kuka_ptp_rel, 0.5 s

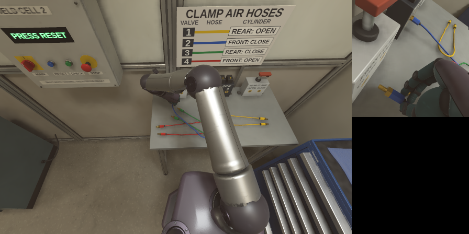R joints -33 63 24 66 123 -80 -32, 541 328 61, 12 4 -99, 29 -96 0, 5, tips 15 34 125, 24 56 125, 7 51 126, -10 43 56, -22 42 51. Torso joints 741. Base. Camera 10 173 762, 52 13 -84, 25 -97 0

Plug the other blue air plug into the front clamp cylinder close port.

PTP_REL {A1 -0.01, A2 2.05, A3 0.36, A4 -4.33, A5 0.71, A6 -2.43, A7 -3.55}
GRIP(0.0)
